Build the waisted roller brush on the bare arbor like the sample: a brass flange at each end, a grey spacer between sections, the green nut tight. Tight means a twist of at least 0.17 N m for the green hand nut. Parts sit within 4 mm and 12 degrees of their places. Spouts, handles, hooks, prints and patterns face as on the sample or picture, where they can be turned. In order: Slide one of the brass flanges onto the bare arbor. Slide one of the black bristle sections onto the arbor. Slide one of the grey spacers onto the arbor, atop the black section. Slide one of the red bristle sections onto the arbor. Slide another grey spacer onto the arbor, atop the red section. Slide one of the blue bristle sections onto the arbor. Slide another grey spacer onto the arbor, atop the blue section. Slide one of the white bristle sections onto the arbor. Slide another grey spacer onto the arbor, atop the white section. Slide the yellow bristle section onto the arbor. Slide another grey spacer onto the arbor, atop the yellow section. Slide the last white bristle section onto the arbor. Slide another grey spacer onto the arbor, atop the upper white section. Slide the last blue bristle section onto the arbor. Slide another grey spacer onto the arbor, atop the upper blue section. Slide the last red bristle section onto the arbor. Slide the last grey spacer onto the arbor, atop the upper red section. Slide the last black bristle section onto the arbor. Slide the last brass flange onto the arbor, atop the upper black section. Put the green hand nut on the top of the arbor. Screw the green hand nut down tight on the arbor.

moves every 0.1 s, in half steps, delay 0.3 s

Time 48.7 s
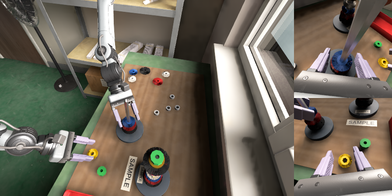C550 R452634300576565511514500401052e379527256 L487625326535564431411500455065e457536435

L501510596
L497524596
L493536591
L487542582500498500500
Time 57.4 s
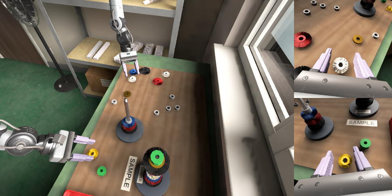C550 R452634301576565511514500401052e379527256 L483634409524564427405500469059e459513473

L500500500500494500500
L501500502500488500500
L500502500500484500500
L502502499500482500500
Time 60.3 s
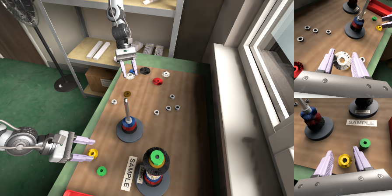C550 R452634300576565511514500401052e379527256 L484611382522564427404501471045e463506478

L504440411501518502500
L503442409500518500500
L502446407500518500500
L503450404500518500500
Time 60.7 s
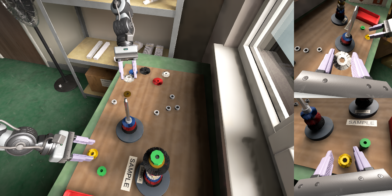C550 R452634300576565511514500401052e379528256 L484598362512564424401500485045e469506475

L505458403500516500500
L505468408500514500500
L504480423
L503492443
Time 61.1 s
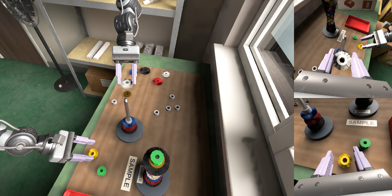C550 R452634300576565511514500401052e379528256 L485586342502565424400500498045e477511466

L500500472
L499500492
hold
hold
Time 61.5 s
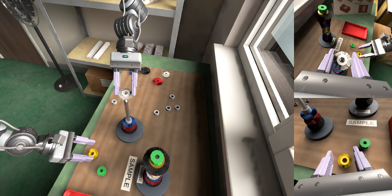C550 R452634300576565511514500401052e379527256 L485583326498565424400500503045e482518454

L499508496498506501500
L497514493498512501500
L500518494
L499522498
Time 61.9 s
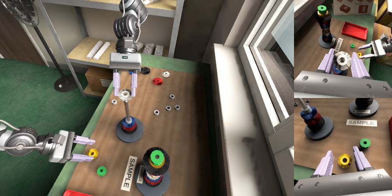C550 R452634300576565511514500401052e379527256 L485583326497565424400500504045e482518453

L498526501
L498528501
L500538500
L500550500
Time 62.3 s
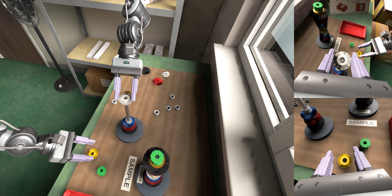C550 R452634300576565511514500401052e379527256 L485587325494564423400500508045e483519450

L499560498
L500570500
L500574500
L500574500
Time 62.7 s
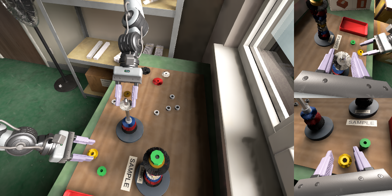C550 R452634300576565511514500401052e379527256 L485597325494564423400500508045e481521448

L500568500
L500558500502500499514
L500536500
L502516499
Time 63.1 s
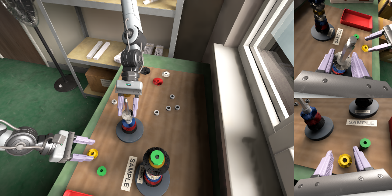C550 R452634300576565511514500401052e379527256 L485613325494564423400500508045e478526442

hold
L500502500
hold
hold
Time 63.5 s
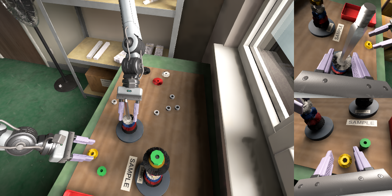C550 R452634300576565511514500401052e379527256 L485620325494564424400500508055e477528437

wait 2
L504494522
L511488545500498500500
L530488561500486500500
L548492563498472501480
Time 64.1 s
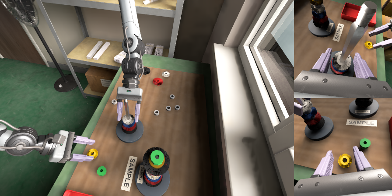C550 R452634300576565511514500401052e379527256 L485619325494564424400500508059e477529437

L562506553498466501500
L574520542500464500500
L580530533500464500500
L576538530500466500500
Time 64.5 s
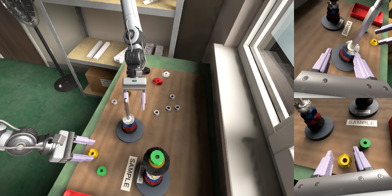C550 R452634300576565511514500401052e379527256 L493618338504564423400500494059e475525447

L571546528500466500500
L563550523500466500500
L541548518502476499500
L522542513502486499500
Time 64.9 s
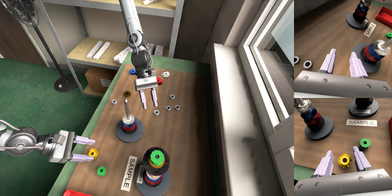C550 R452634300576565511514500401052e379527256 L510625346524564427405500468039e472527447

L509524507
hold
L500500500500498500500
hold
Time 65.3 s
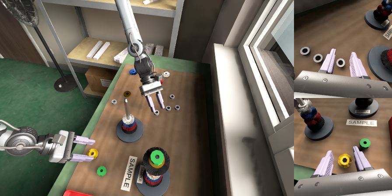C550 R452634300576565511514500401052e379527256 L518635349535564432411500454039e469531439

L499502498
L502514499
L500526500
L499532498
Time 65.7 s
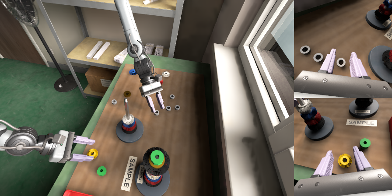C550 R452634300576565511514500401052e379527256 L518635349536564432412500453039e468532439

L497530499500500500477
L500520500
hold
L500502500
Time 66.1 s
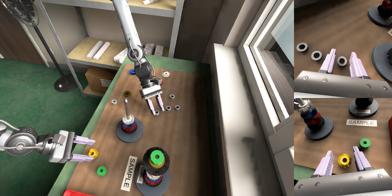C550 R452634300576565511514500401052e379527256 L518640349536564432412500453039e468533434

hold
hold
hold
hold
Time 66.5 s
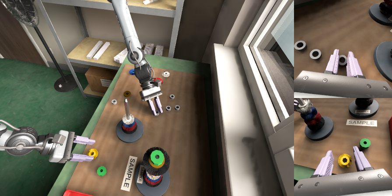C550 R452634300576565511514500401052e379527256 L518642349536564432412500453024e468534431

L497478499
L494454496
L486430491e493482565
L476414482e490480566
L467406476
L466406473
